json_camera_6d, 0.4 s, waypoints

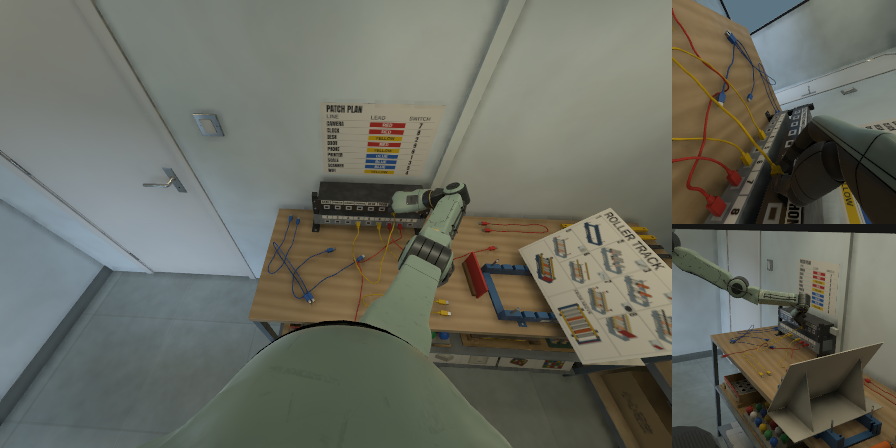R 244 -55 970, -9 11 99, -99 -8 -8, 0, tips 21 44 148, 22 72 151, 8 55 76, -13 52 67. Base. Head 2 51. Camera 888, 0 -63 -78
{"arm": {"position": [0.244, -0.055, 0.970], "rotation": [-0.067, 0.991, -0.118, -0.994, -0.077, -0.080], "gripper": 0.000, "thumb": [0.021, 0.044, 0.148], "index": [0.022, 0.072, 0.151], "middle": [0.008, 0.055, 0.076], "ring": [-0.013, 0.052, 0.067]}, "base": [0.000, 0.000, 0.000], "head": [0.042, 0.890]}

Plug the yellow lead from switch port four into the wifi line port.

{"arm": {"position": [0.245, -0.055, 0.970], "rotation": [-0.067, 0.991, -0.120, -0.994, -0.077, -0.081], "gripper": 0.002, "thumb": [0.022, 0.043, 0.148], "index": [0.022, 0.073, 0.151], "middle": [0.008, 0.055, 0.076], "ring": [-0.013, 0.052, 0.067]}, "base": [0.000, 0.000, 0.000], "head": [0.042, 0.890]}
